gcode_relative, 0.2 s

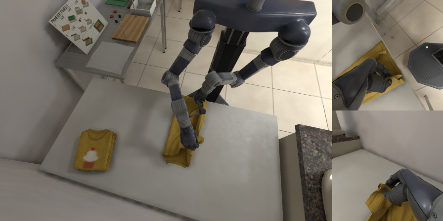R 592 -103 130, 0 46 -89, 98 18 9, 1, tips 15 42 123, 21 58 125, 4 57 124, -13 54 122, -27 56 109. L 274 -103 59, 0 45 -89, -5 89 45, 0, tips 16 -43 123, 21 -56 125, 4 -56 124, -12 -51 122, -28 -53 109. Base. Camera 825 -191 943, -42 -13 -90, -25 97 -3

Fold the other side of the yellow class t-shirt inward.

T1 G91 G1 X-0.3 Y-22.1 Z-10.8 A3.8 B1.6 C-2.2 S0.0
T2 G91 G1 X-0.3 Y-9.0 Z-2.0 A3.6 B-0.1 C0.0 S0.4
